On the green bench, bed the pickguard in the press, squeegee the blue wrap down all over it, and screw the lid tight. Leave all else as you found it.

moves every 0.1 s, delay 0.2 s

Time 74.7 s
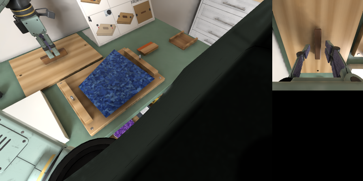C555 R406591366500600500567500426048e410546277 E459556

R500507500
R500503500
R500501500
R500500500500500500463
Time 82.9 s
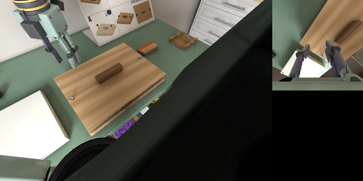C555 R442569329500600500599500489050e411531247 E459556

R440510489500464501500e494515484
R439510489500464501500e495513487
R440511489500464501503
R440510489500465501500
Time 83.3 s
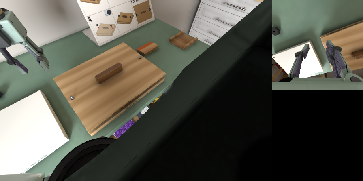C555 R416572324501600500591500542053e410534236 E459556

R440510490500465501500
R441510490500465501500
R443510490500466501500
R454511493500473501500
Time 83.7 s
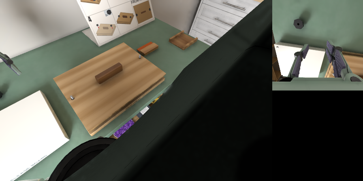C555 R387577318501600500552500586056e410536233 E459556

R468511496500481501503
R482509498500489501500
R491507499500495501500
hold
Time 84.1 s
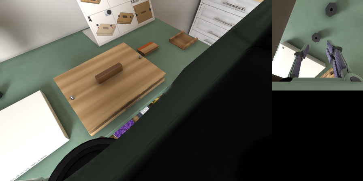C555 R370581315501600500520500598056e409538235 E459556

R500502501500500501500
hold
R501500500
hold
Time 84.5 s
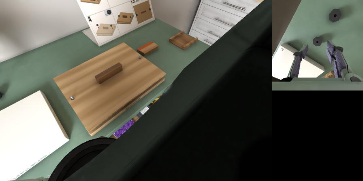C555 R368583315500600500515500599059e408538236 E459556

hold
hold
R500504500
R500509500
R500516499
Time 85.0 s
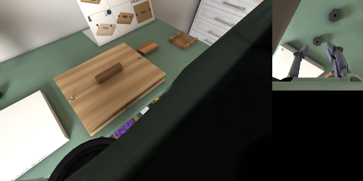C555 R368583315500600500515500599059e408538235 E459556

R500520499
R500520500
R500519500
R500517500
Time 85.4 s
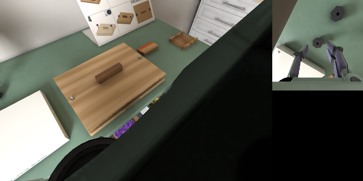C555 R368589314500600500515500599059e407541234 E459556

R500514500
R500510500
R500506500
R500503500
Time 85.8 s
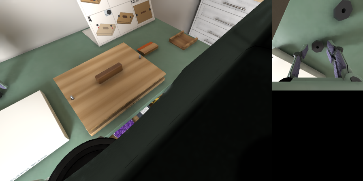C555 R368597314500600500515500599059e406544233 E459556

hold
R500500500500500500471
hold
hold
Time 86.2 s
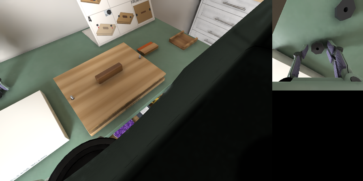C555 R368598314500600500515500599059e406545233 E459556

hold
hold
hold
hold
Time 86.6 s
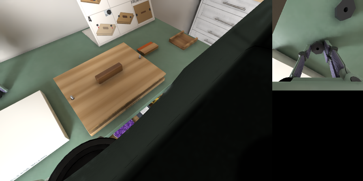C555 R368598314500600500515500599038e406545233 E459556

hold
hold
hold
R500494500
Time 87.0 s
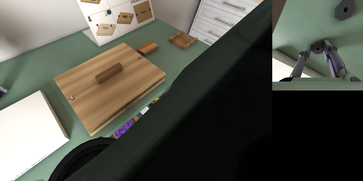C555 R368598314500600500515500599037e406545233 E459556

R501488500
R504479500500499500500
R509473499500497500500
R522472498500494500500
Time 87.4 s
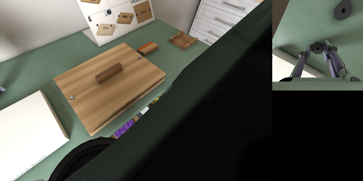C555 R368595314500600500515500599037e407543233 E459556

R536477497500491500500e508486488
R549483496500488500500e505496483
R557488495500486499500e506496482
R561491495499485499500e506495485
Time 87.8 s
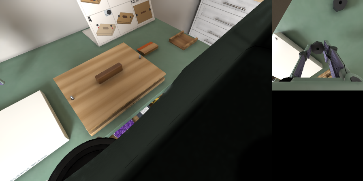C555 R380584314499600500505500600037e410537230 E459556

R562491495499485499500e504498489
R562491495500485498500e505496491
R562491495500485498500e501500495
R562490494500485499500e502496499
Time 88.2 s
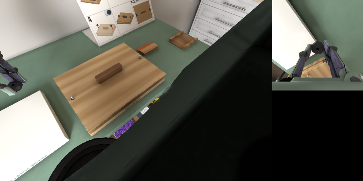C555 R405580312499600500484500599037e412536223 E459556

R561491495500485499500e501496503
R561491495500485498500e501495507
R558492495499486498500e503490509
R547495496499488499500e499495512
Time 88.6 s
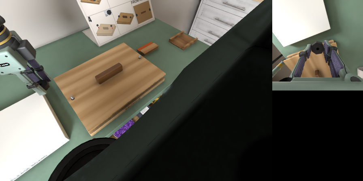C555 R431576310499600501462499593037e413534222 E459556

R534498498500491499500e496501512
R519500499
R509501499500498499500
R503501500
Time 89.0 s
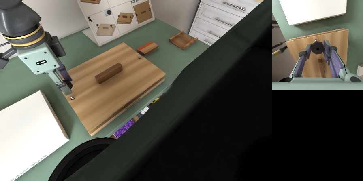C555 R449574308499600500449500586037e414531226 E459556

hold
hold
hold
hold
R498503499
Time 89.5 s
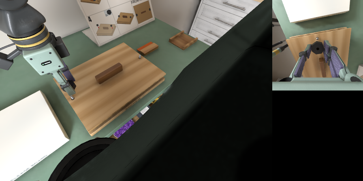C555 R450575308500600500448500585037e414531227 E459556

R497507498
R495512497
R494515496
R495515496
R497514498
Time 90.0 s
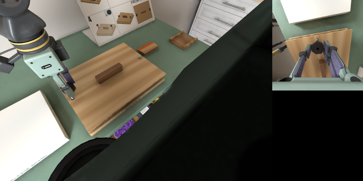C555 R449578307500600500448500585037e413533225 E459556

R498511500
R499509500
R499506500
R499504500500503500500
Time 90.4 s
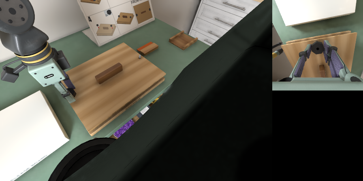C555 R447583306500600500448500585037e412535224 E459556

R499502501500522500500e490517507
R499501501500542500500
R499501501500552500500
R499501501500554500500e491518509
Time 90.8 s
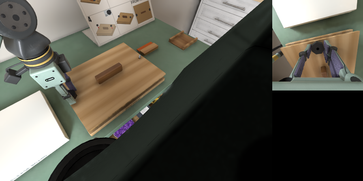C555 R447585306500600500459500591037e410538225 E459556

R499500501500554500500e498503501
R499500501500555500500e501497498
R499500501500555500500e500500500
R499500501500554500500e500500501
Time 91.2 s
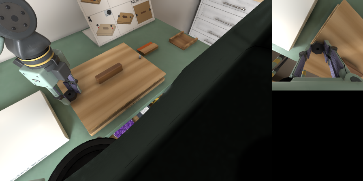C555 R447585306500600500542500591037e407546228 E459556

R499500501500554500500e500499499
R499500501500555500500e501498499
R500500501500555500500e500500500
R500500501500554500500e499501501
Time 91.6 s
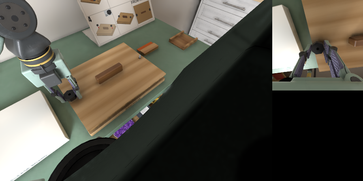C555 R447585306500600500590500543037e407546228 E459556

R500500501500554500500e498503502
R500500501500555500500e498503502
R500500501500555500500e499502501
R500500501500554500500e501498499
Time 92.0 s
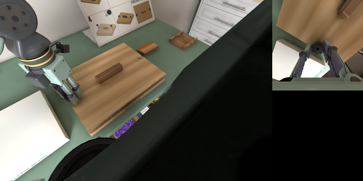C555 R447585306500600500594500466037e406546229 E459556

R500500501500553500500e501498499
R500500501500554500500e500500500
R500500500500554500500e500501501
R500500500500553500500e501498499
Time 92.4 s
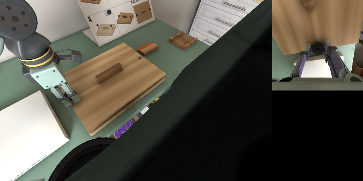C555 R447585306499600500542500409037e406546229 E459556

R500500500500554500500e501498499
R500500500500553500500e501499501
R500500500499553500500e499501501
R500500500500553500500e501498500
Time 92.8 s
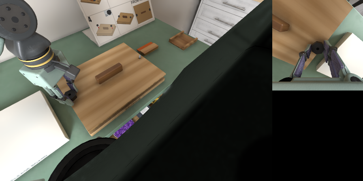C555 R447586306500600501465500406037e406546228 E459556

R500500500500554500500e501498499
R499500500500554500500e499503502
R499500500500553500500
R499500500500551501500
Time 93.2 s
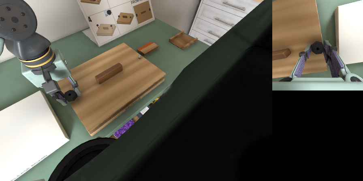C555 R447586306500600500406500467037e406547228 E459556

R499500500500533500500e493519511
hold
hold
hold
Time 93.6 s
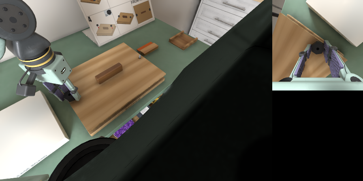C555 R447586306501600500403501524037e403554233 E459556

R499500500500477501514
R499500500500454501500
R499499500500443500500e515465481
R500499500500442500500
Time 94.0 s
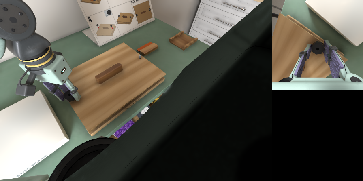C555 R447586306500600500400500505042e405549230 E459556

R500500500500443500500e514474487
R500500500500443500500e508486493
R500500500501444500500e504494496
R500500500501443500500e501498498
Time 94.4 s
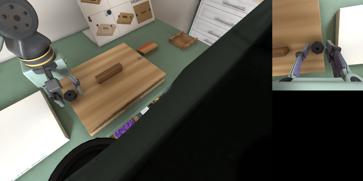C555 R447585306499600500424499436051e410538225 E459556

R500500500500444500500e500500499
R500500500500443500500e498503501
R500500500500444500500e499501500
R500500500500443500500e501498499
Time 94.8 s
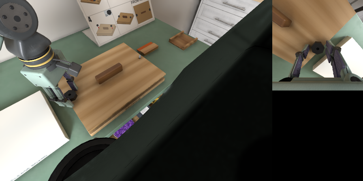C555 R447586306500600500497500400051e411537224 E459556

R500500500500443500500e500500500
R500500500500443500500e498504501
R500500500500444500500e498503501
R500500500500444500500e501498499
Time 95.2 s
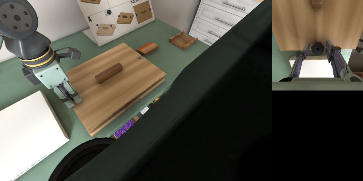C555 R447585306500600500579500439051e411537225 E459556

R500500500500443500500e502496498
R500500500500444500500e501499499
R500500500500444500500e498504502
R500500500500443500500e498504502
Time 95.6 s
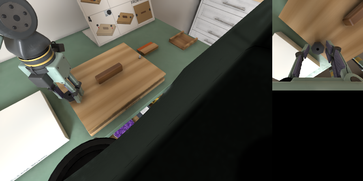C555 R447586306500600500599500516051e411537224 E459556

R500500500500444501500e501498499
R500500500500442500500e503496498
R500500500500443500500e501499499
R500500500500451500478e495508504
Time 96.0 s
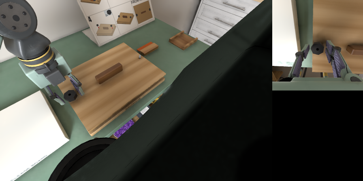C555 R447586306500600500563500578051e411537224 E459556

R500500500500490500500e487522510
R500500500500532500500
R500500500500552500500e490521511
R500500501500556500500e498505505
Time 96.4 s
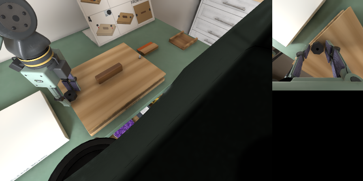C555 R447586306500600500511500599045e409541226 E459556

R500500501500557500500e499502502
R500500501500557500500e498503501
R500500501500557500500e500499501
R500500501500556500500e502495498
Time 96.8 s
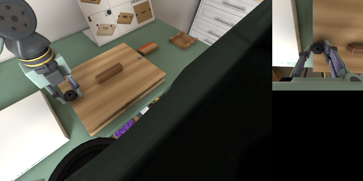C555 R447585306500600500579500561037e406546229 E459556

R500500501500556500500e502495498
R500500500500556500500e500500500
R500500500500557500500e499503501
R500500500500557500500e500501500
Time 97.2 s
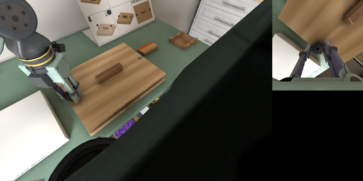C555 R447585306500600500599500483037e407545228 E459556

R500500500500557500500e500499499
R500500500500556500500e499501501
R499500500500556500500e499503501
R499500500500557500500e501500501
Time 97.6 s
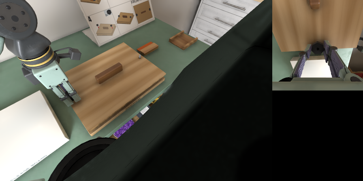C555 R447586306500600500553500415037e406546229 E459556

R499500500500557500500e503495499
R499500500500556500500e502496498
R499500500500556500500e500500500
R499500500500557500500e499502501
